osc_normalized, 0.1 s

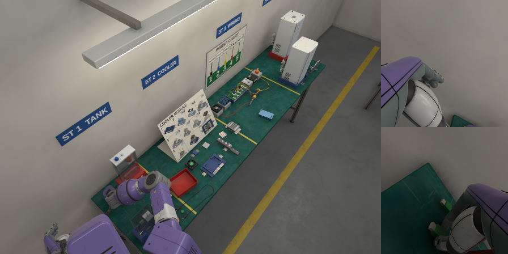R 557 -385 15, -5 -34 -94, 99 -16 0, 3, tips 15 34 124, 16 60 126, 7 45 64, -10 43 56. L 428 -84 460, 17 -78 -60, -95 -30 12, 96, tips 15 12 123, 21 -106 124, 4 -106 125, -13 -107 122. Base. Camera -129 2 1454, 28 -57 -78, -90 -44 -1

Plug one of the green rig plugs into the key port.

[-0.001, -0.001, 0.020, 0.000, 0.000, 0.000, 1.00, 0.000, 0.000, 0.000, 0.000, 0.000, 0.000, 0.000, 0.000, 0.000, 0.000, 0.000, 0.000, 0.000, 0.000, 0.000, 0.000, 0.000, 0.000, -1.00, 0.000, 0.000, 0.000, 0.000, 0.000, 0.000, 0.000, 0.000, 0.000, 0.000, 0.000, 0.000, 0.000, 0.000, 0.000]
